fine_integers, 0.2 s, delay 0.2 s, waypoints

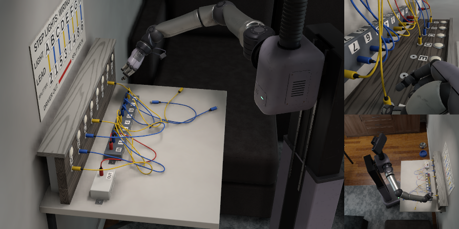R 450 -532 132, 55 -28 -78, 45 89 0, 16, tips 13 19 104, 13 59 105, 5 36 58, -8 35 51. Base. Camera 782 1289 1213, -23 -79 -57, -96 27 2
45026,-53250,13169,5753,24149,-1999,1558,1320,1942,10428,1277,5908,10532,549,3610,5837,-833,3495,5145,0,0,0

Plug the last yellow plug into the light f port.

36941,-53751,12091,12378,21884,-4066,1632,1303,1924,10421,1273,5847,10527,549,3610,6237,-833,3395,5545,36,-14,7
